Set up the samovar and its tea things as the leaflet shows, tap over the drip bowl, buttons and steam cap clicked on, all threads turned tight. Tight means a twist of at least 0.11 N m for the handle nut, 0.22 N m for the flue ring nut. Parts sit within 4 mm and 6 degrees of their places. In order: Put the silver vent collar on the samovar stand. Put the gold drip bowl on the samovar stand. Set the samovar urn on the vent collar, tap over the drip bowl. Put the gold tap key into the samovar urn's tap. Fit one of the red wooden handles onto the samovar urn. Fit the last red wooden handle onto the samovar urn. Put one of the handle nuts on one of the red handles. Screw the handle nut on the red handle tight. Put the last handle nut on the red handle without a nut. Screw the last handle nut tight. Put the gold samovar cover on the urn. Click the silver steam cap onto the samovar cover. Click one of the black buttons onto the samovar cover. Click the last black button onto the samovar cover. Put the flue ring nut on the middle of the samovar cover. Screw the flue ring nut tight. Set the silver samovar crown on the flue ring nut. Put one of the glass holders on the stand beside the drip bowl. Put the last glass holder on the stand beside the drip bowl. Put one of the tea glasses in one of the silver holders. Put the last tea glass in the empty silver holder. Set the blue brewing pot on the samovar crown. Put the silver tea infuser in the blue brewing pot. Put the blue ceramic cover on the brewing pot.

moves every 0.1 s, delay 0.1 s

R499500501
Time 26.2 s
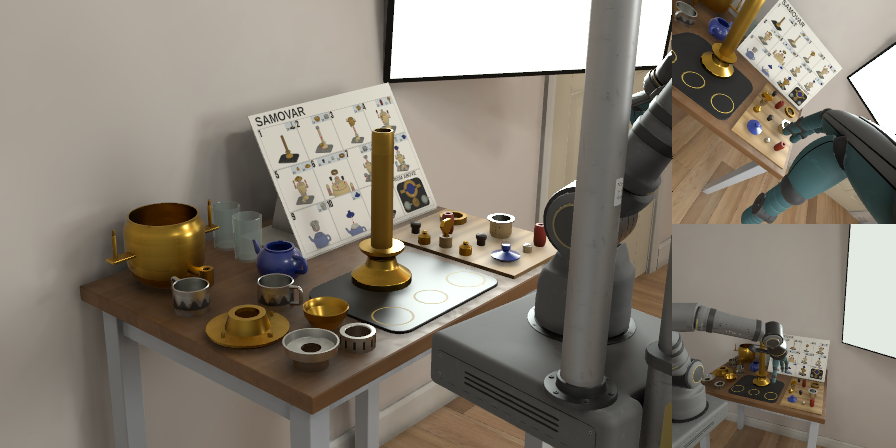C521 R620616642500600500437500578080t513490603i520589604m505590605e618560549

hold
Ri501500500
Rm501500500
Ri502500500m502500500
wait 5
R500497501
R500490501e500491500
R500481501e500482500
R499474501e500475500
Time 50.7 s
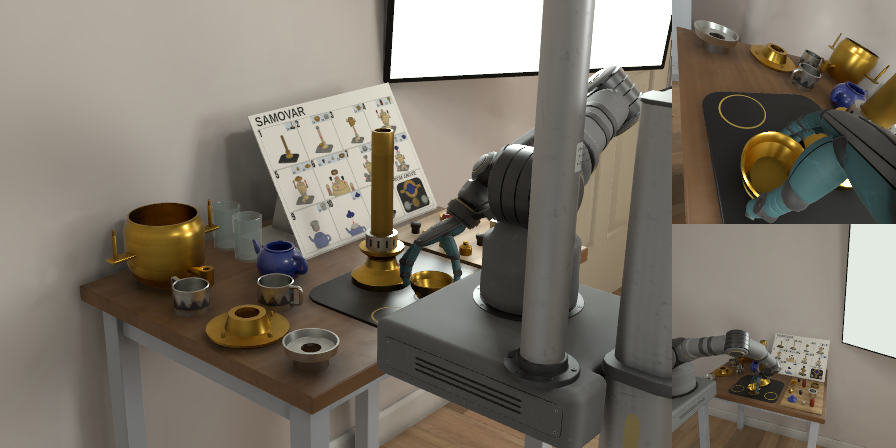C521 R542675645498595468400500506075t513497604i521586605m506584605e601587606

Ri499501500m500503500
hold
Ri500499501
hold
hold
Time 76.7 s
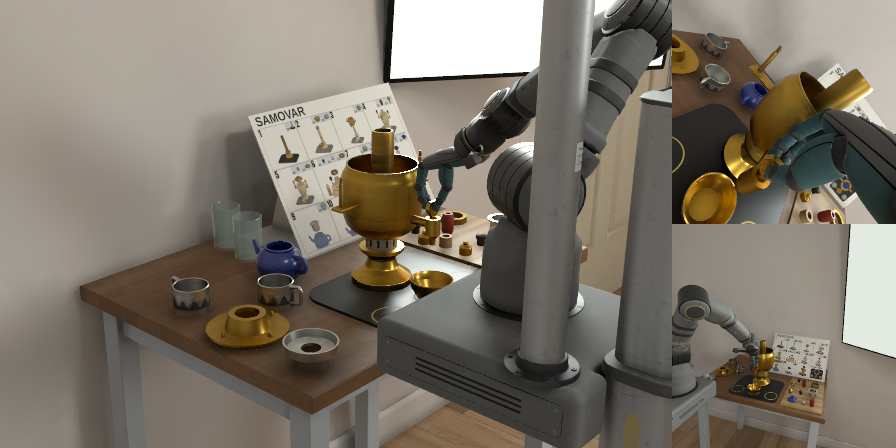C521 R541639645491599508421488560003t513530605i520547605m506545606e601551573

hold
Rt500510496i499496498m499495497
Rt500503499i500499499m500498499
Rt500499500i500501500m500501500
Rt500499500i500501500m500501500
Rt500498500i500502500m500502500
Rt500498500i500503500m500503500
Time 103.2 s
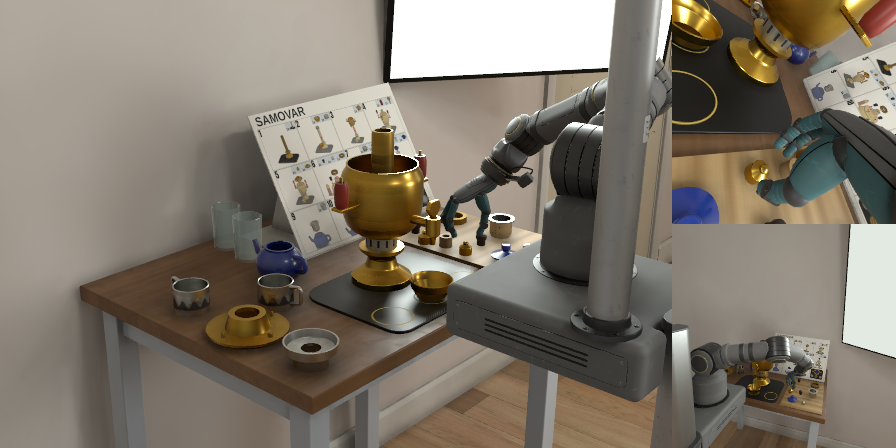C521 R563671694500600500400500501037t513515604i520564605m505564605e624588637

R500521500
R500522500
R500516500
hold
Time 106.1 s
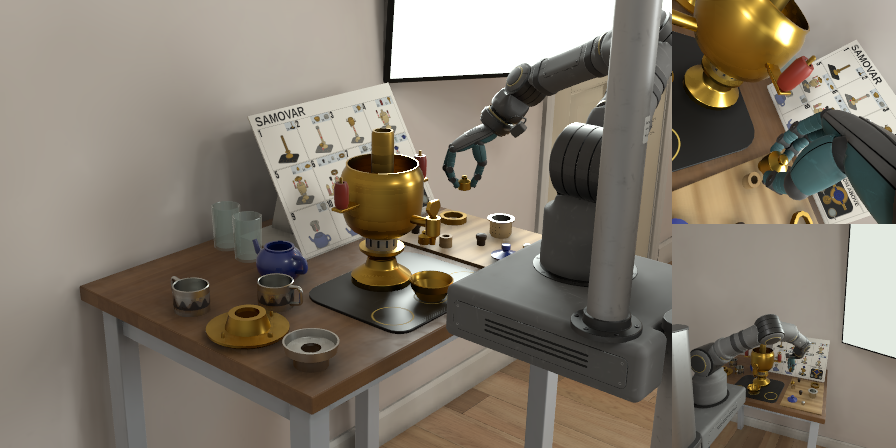C521 R560639693500600500403500526017t513525604i521554605m505554605e622566625

R473443490500513501500
R464452486500514500500
R457464483500515500500
R458483484500515500500
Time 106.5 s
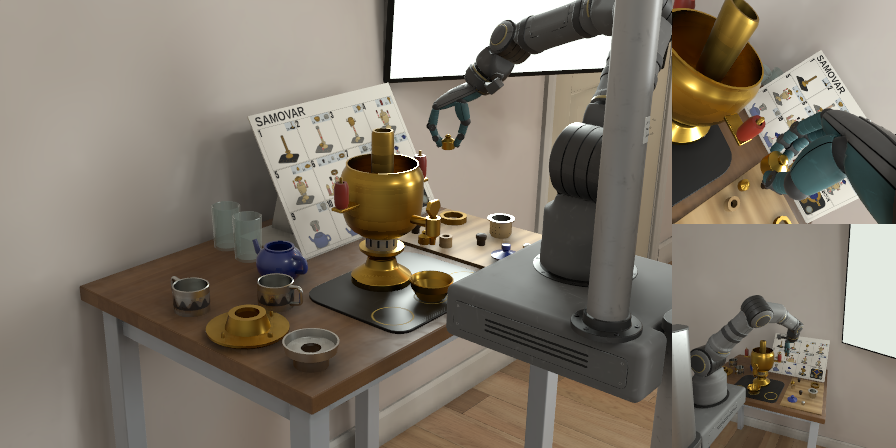C521 R548621688500600500410500543017t513525604i521554605m505554605e614552617

R467500487500514500500
R481506493500509500500t503514496
R492504497
hold
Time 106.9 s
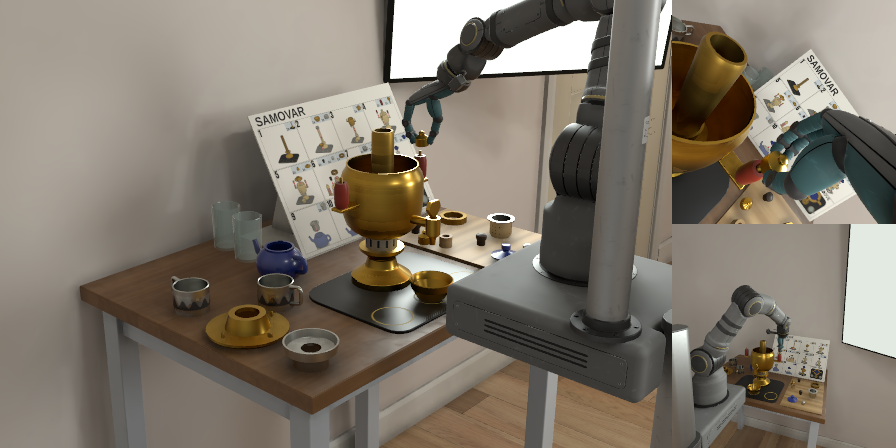C521 R539621685500600500416500554017t513525604i521554605m505554605e607548614

hold
hold
R498502501
R498505501
R498507501
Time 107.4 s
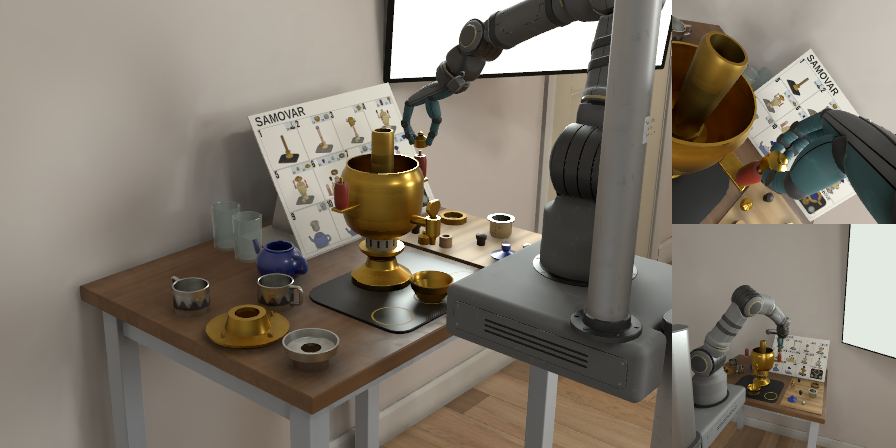C521 R539622685500600500416500554017t514525604i521555605m505554605e606548614

R499508500
R499508500
R500507500
R500505500
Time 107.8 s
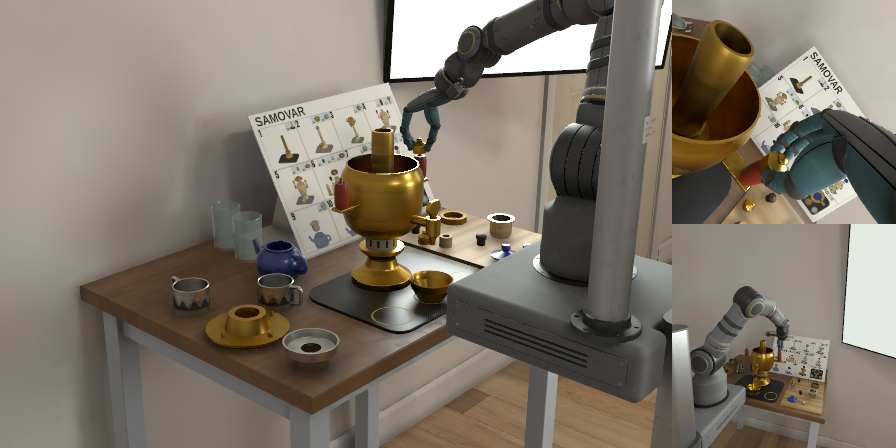C521 R539625685500600500416500554017t514525604i521555605m505554605e606549615

hold
hold
hold
R499501500499512500500
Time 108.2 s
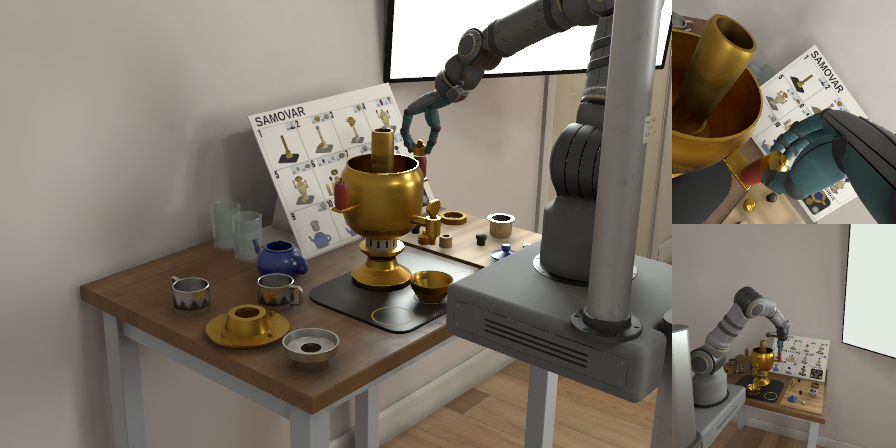C521 R539625685500600501416500554017t513525604i521554605m505554605e607549616

R499501500499524500500
R499501499500533500500
R499500500500532500500
R499500500500523500500
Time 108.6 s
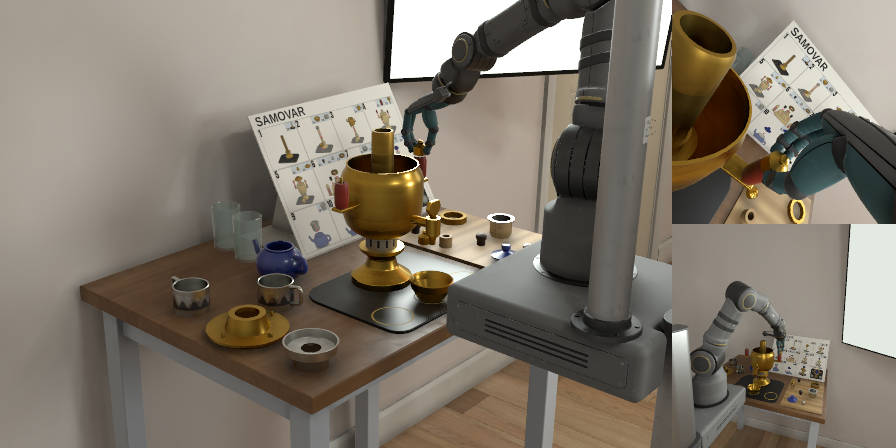C521 R539626685500600500438500579017t513525604i521554605m505554605e595543608

hold
R500500500
hold
hold
Rt502511497i498494498m500496499
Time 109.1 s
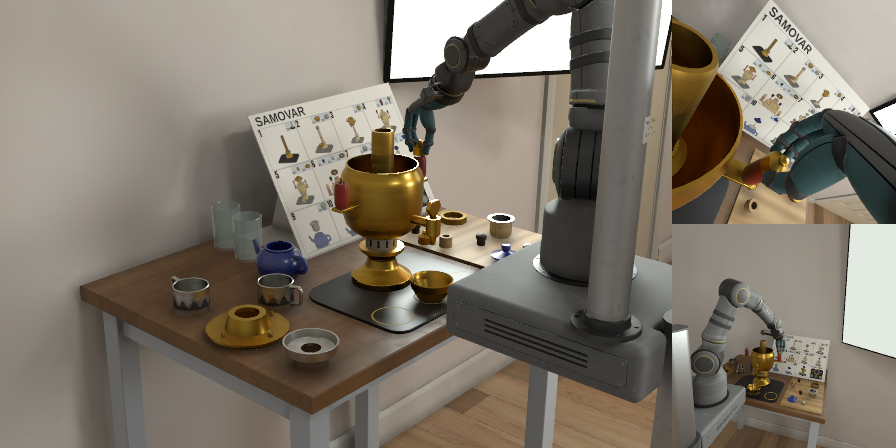C521 R539625685500600500446500584017t513525604i520554605m505554605e592542606

Rt501504499i499498499m500499499
Rt500499500i500501500m500501500
Rt500499500m500501500
Rt500498500i500502500m500502500
Rt500498500i500502500m500502500
Rt500494500i500506500m500506500
Ri500506500m500506500
hold
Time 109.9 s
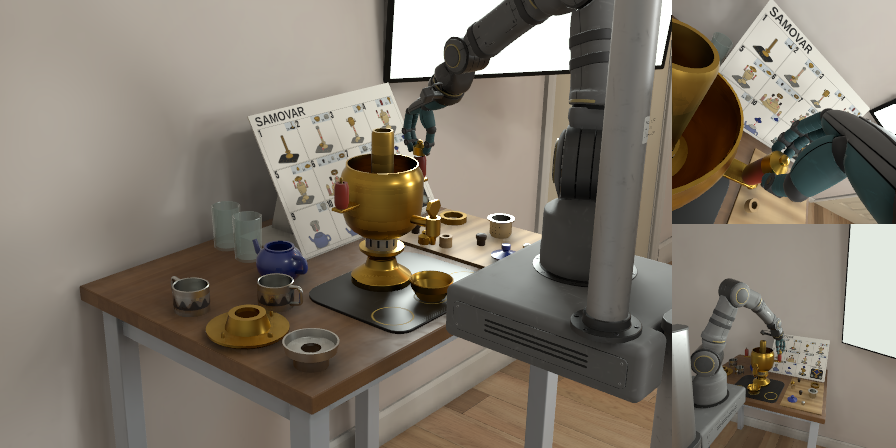C521 R539626685500600500446500584024t512521604i521558605m505558605e592542606

hold
R500500500500499500500
R499500500500493500500t500499500
R499501500500484500500e524508515
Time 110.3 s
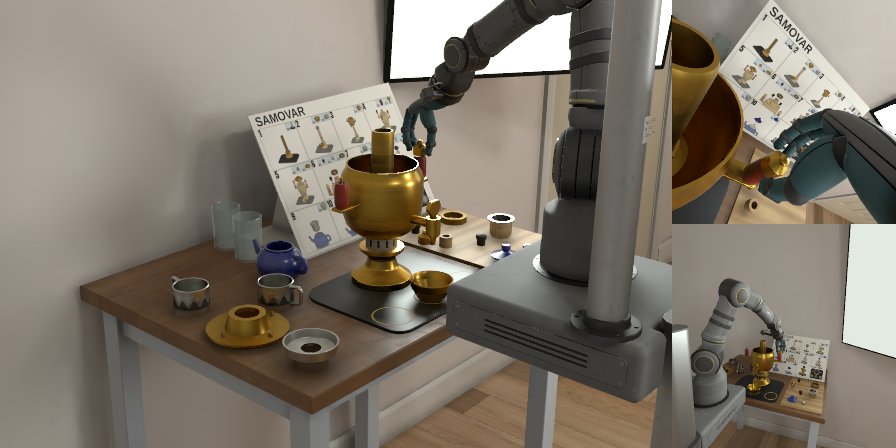C521 R539626684500600500446500584033t512517604i521563605m506562605e593542606

R499501500499468500500
R500499501500452500500
R500497502500442501500
R501497502500439502500
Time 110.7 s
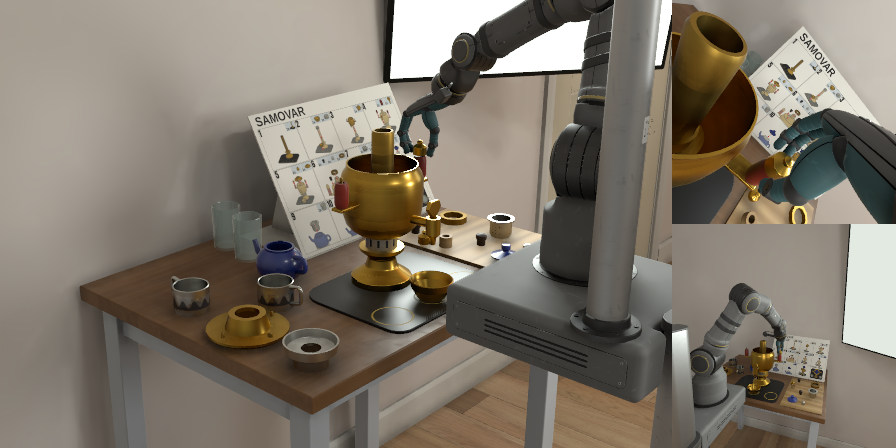C521 R538626684501600499415501553033t512516604i521563605m505562605e611553619

R500499502500438501500
R500501501500438501500
R499502500500438500500e472543539
R499502500499438500500
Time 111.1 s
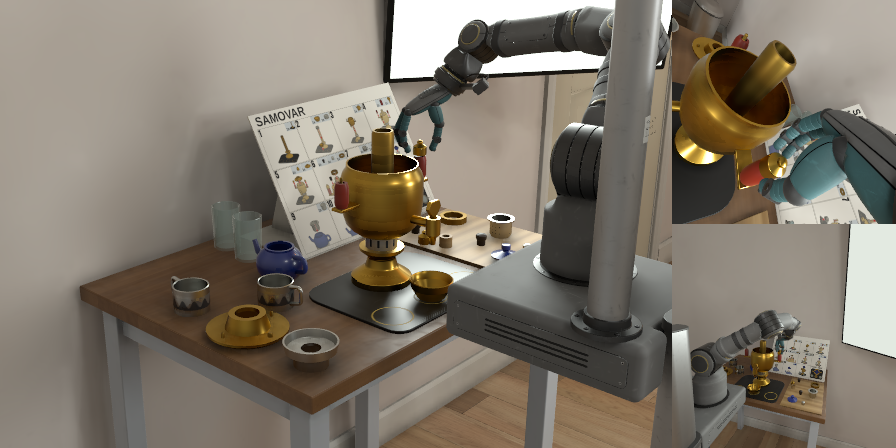C521 R539625685500600501401500487034t512516604i521563605m505562605e615569632

R498501499499438499500
R499501499499442499500
R499501498500460499500
R499500498
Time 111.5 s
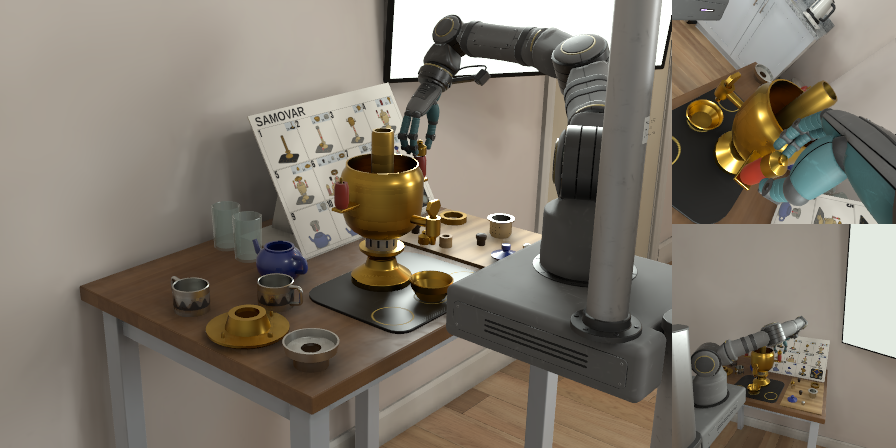C521 R539625685499600500438499422034t512516604i521563605m505562605e597582643

hold
R499499500500499499500t501502500i499497500m500498500
R499500500t501508500i499492500m500492500
Rt500511500i500488500m500489500
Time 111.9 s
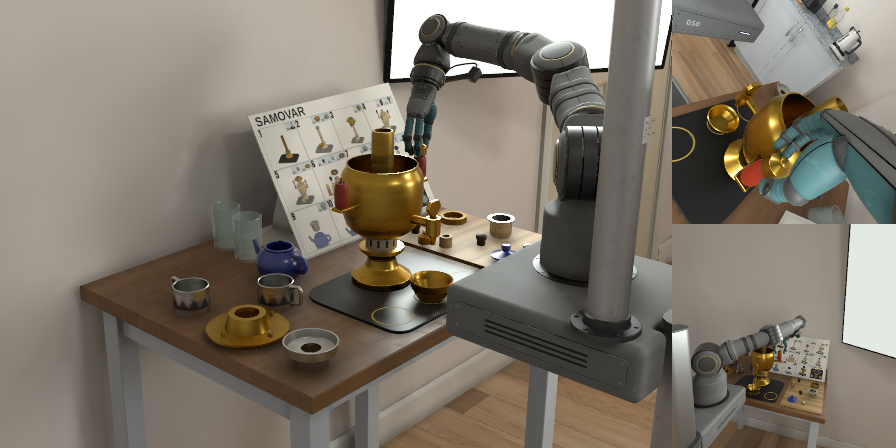C521 R538625685499600500452500412032t512517604i520562605m505562605e591584644

Rt500503500i500498500m500499500
Rt501508498i500498499m500498499
Rt501513496i499497498m500497498
R500499500500503500500t501514496i499495498
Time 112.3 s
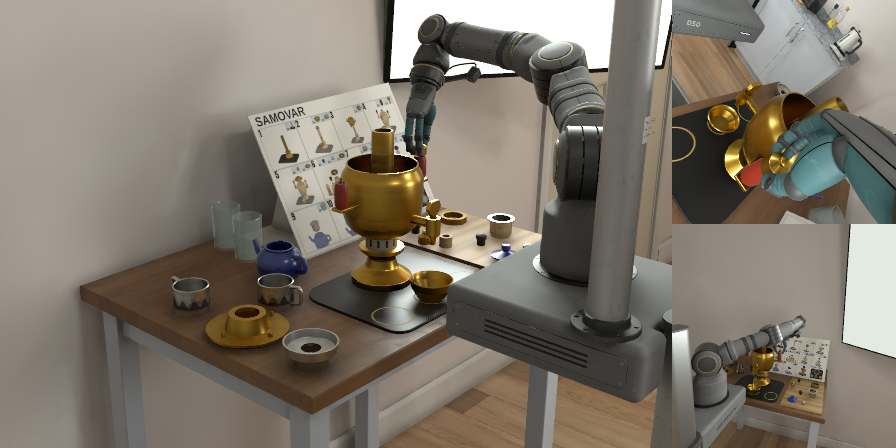C521 R538626685500600500452500412021t513522604i520556605m506556605e591584644

R500499500500522500500t501514496i499493498m499494498
R500499500500543500500e547479487
R500499499500557500500m499494498
R500499499500561501500t501514496m500493498
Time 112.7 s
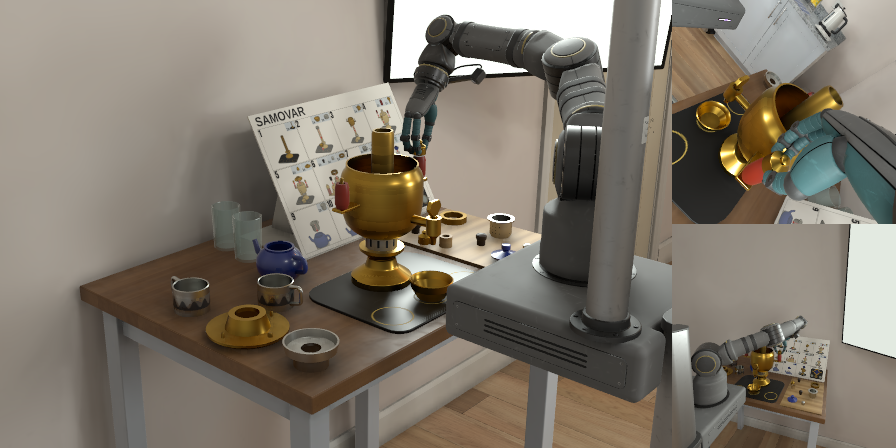C521 R538626685500600500432500426017t513525604i520554604m505555604e599581643

R500499499500562501500t502514496
R500499499500562501500e524452458
R500499499500562501500
R500499500500562501500
